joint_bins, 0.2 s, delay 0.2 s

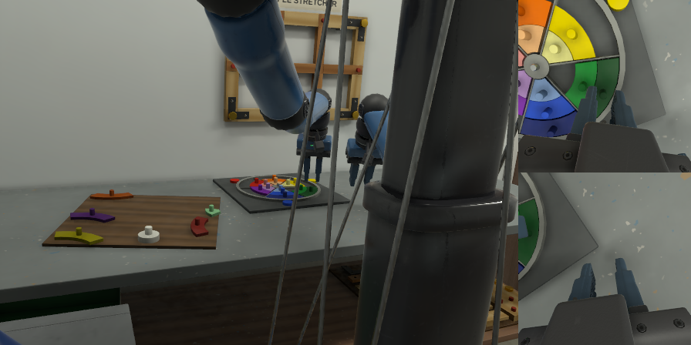R joints 7 -1 123 -5 -100 12, 479 -286 81, 36 -14 -92, -36 -93 0, 28. L joints -40 50 43 -2 -81 10, 598 -203 66, 18 -11 -98, -50 -87 0, 21. Torso joints 676. Base. Camera -544 402 409, 90 -35 -26, -35 -94 4

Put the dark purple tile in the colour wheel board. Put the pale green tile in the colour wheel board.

128 128 128 128 128 128 77 135 122 140 128 120 127 77 128 128 128 128
